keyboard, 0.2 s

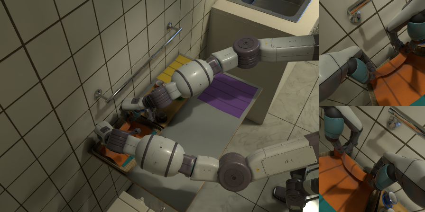R -177 1200 894, -20 98 8, -92 -21 33, 0, tips 22 48 152, 30 67 154, 6 68 153. L -272 1188 763, -14 98 15, 66 21 -72, 0, tips 22 -50 152, 29 -69 154, 6 -68 153. Base. Camera 1278, -2 78 63, 100 2 0

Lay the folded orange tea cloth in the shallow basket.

R> d9 f1 s6 k1 l4 L> d9 f2 s6 k3 e1 l2
